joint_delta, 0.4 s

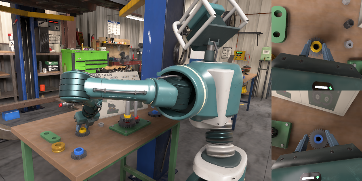R joints 101 79 -116 130 -123 48 43, 438 -273 932, 55 20 -81, 35 -94 1, 58. L joints 99 53 -120 108 -127 45 64, 545 234 894, 57 -10 -82, -18 -98 0, 37. Torso joints 391. Base. Camera -213 778 1305, 60 -77 -22, -78 -62 4

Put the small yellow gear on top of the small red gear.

R500501500500500500499500 L580481534561576591511489 B500500500
